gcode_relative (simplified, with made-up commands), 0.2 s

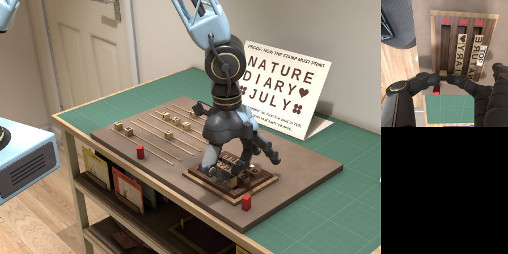R 417 -380 64, 3 -2 -100, 95 -30 4, 10, tips 0 -20 158, 30 112 166, 0 13 160, -30 113 167. Camera -443 -854 695, 74 49 -46, 53 -84 -5

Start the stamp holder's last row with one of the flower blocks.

G91 G1 X0.9 Y-1.3 Z-4.9 A0.0 B0.2 C0.3 S0.0
